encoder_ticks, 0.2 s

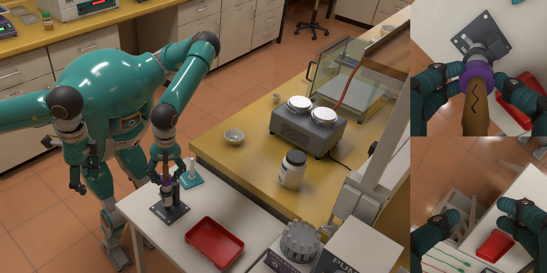R joints 146 89 -89 97 118 -108 -90, 462 -316 303, 0 1 -100, -66 75 0, 39, tips 0 -29 145, 12 27 147, -12 27 147. L joints 153 29 -110 82 -47 71 122, 472 -79 158, 0 0 -100, 61 79 0, 28, tips 0 23 145, 12 -22 146, -12 -23 147. Torso joints 378. Base. Camera 1100 -540 968, -55 54 -64, 68 73 3
3713,3059,1038,3146,3386,816,1026,39,0,-29,145,12,27,147,-12,27,147,3786,2373,797,2982,1512,2855,3434,28,0,23,145,12,-22,146,-12,-23,147,378,0,0,2048

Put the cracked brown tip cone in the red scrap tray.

3715,3059,1039,3146,3386,815,1026,40,0,-29,146,12,28,147,-12,28,147,3837,2354,726,2980,1588,2819,3720,14,0,2,137,12,-6,141,-12,-7,140,378,0,0,2048
